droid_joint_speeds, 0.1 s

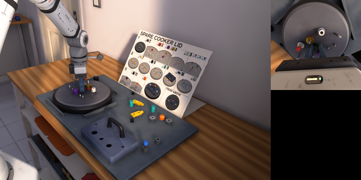R joints -9 33 104 0 43 59, 583 83 69, 0 1 -100, -77 -64 -1, 19. Torso joints 502. Base. Camera -113 -517 557, 79 38 -48, 45 -89 3

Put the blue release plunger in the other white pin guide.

[0.00, -0.05, -0.02, 0.00, 0.07, 0.00, 0.83, 0.001, 0.000, 0.000, 0.00]
